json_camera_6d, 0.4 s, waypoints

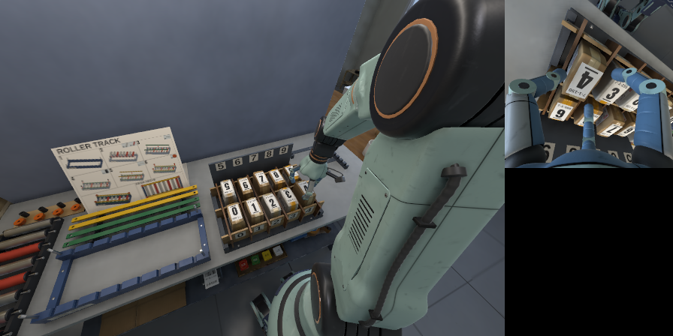R 200 72 649, -8 70 71, -93 20 -30, 76, tips 0 -46 147, 40 23 147, -40 23 147. Base. Head -30 47. Camera 1528, 0 -68 -74
{"arm": {"position": [0.200, 0.072, 0.649], "rotation": [0.350, 0.688, -0.636, -0.933, 0.198, -0.299], "gripper": 0.076, "thumb": [0.000, -0.046, 0.147], "index": [0.040, 0.023, 0.147], "middle": [-0.040, 0.023, 0.147]}, "base": [0.000, 0.000, 0.000], "head": [-0.531, 0.828]}

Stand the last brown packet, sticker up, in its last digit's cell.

{"arm": {"position": [0.237, 0.022, 0.616], "rotation": [0.350, 0.685, -0.639, -0.936, 0.227, -0.269], "gripper": 0.076, "thumb": [0.000, -0.046, 0.147], "index": [0.040, 0.023, 0.147], "middle": [-0.040, 0.023, 0.147]}, "base": [0.000, 0.000, 0.000], "head": [-0.531, 0.826]}
